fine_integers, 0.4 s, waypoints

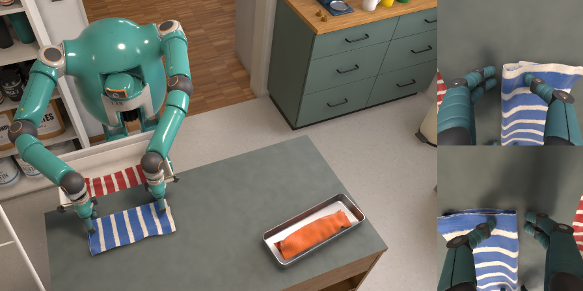R 583 -238 878, 3 0 -100, -100 1 -3, 47, tips 0 -32 146, 12 32 147, -12 31 147. L 589 12 878, 3 0 -100, 100 -2 3, 47, tips 0 33 145, 12 -32 146, -12 -31 147. Base. Camera 1397 -40 2101, -62 22 -76, 34 94 -1
58339,-23844,87777,-21960,22175,-245,4665,0,-3237,14554,1152,3159,14680,-1152,3116,14674,58915,1188,87751,22243,21881,274,4705,0,3274,14520,1152,-3166,14649,-1151,-3117,14657,0,0,0

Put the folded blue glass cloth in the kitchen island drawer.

58466,-23867,87471,-21979,22364,-181,3835,0,-2774,14533,1151,2745,14596,-1152,2603,14635,58971,1141,87390,22283,21921,323,3045,0,2773,14517,1151,-2659,14634,-1152,-2713,14636,4,43,1
